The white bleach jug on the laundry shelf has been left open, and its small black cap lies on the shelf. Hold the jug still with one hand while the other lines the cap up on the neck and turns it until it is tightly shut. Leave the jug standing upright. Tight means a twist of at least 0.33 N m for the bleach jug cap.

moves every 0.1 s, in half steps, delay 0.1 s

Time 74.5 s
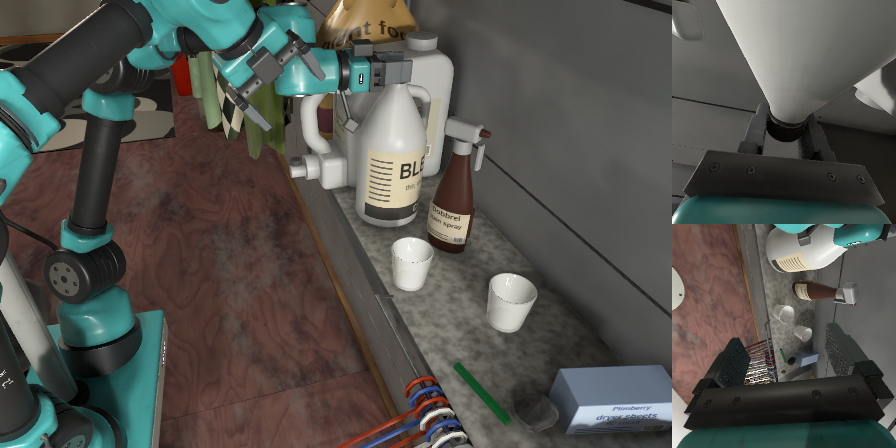C536 R483567417549581532574442533094 L531571471597501523477500597037

L544492527501486497500
L551494529501484497500
L555498529500484500500
L552502526500486500500
L543506520500488500500
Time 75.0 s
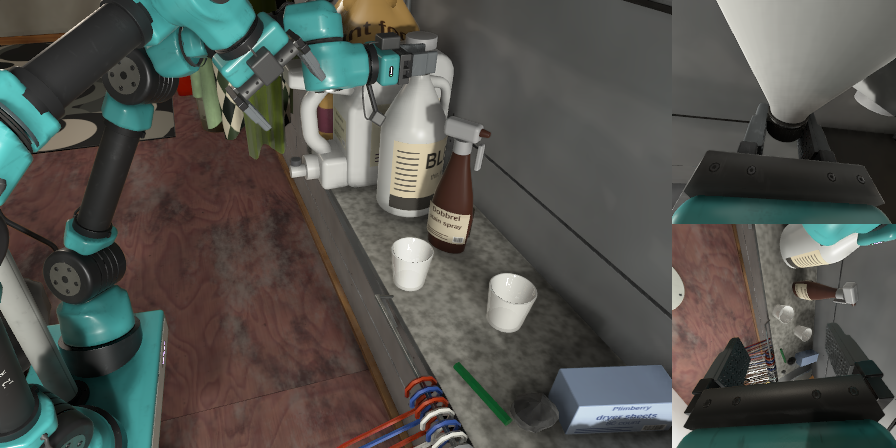C536 R483567417549581532574442533094 L544570478593500536464500593037

L533506516500490500500
L520508508
L508508504
L503508501
hold
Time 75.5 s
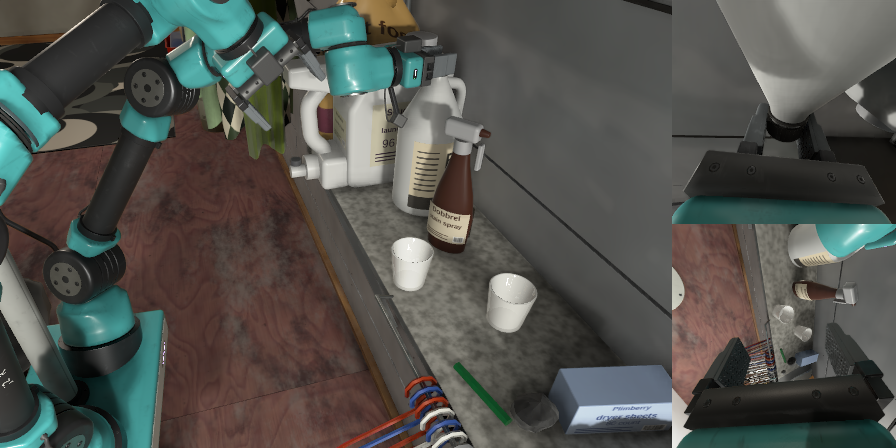C536 R483567417549581532574442533094 L551572481591501541459500591037

hold
hold
L500502500502500499529
hold
hold
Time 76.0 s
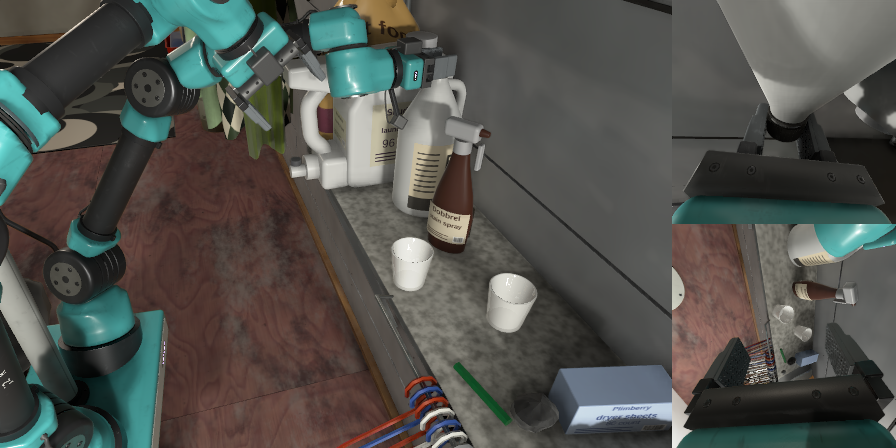C536 R483567417549581532574442533094 L550573482591500541459500591046

hold
hold
hold
L497500499
L492500496
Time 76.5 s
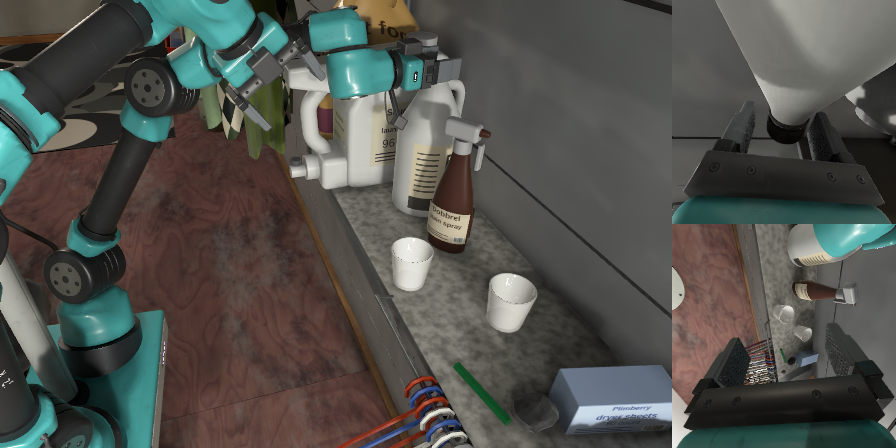C536 R483567417549581532574442533094 L551573481591500541459500591066

L485500493
L476502487
L467500484498500501528
L455500482499502503500
L445500477497506503500
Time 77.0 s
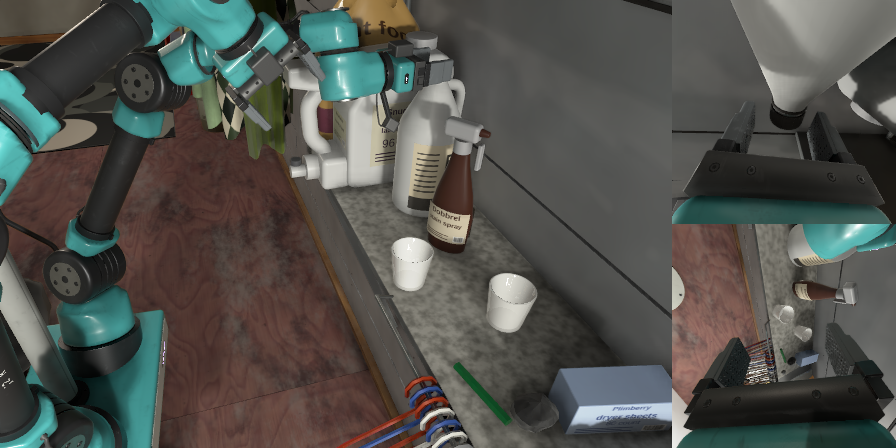C536 R483567417549581532574442533094 L544573479591500541459500591072

L438500476498508505500
L439502477498510507500
L441502479498510507500
L455500482498508505500
L470500487
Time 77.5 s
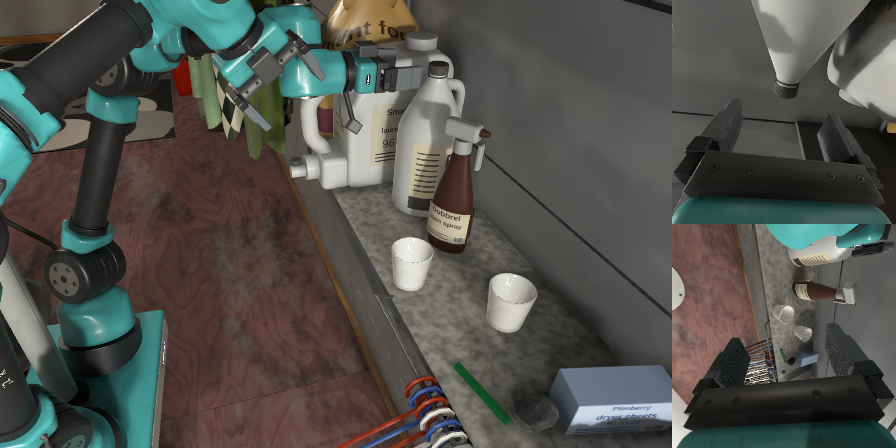C536 R483567417549581532574442533094 L528573472594505533467500594094

L483500495499502503500
hold
hold
hold
L500500500
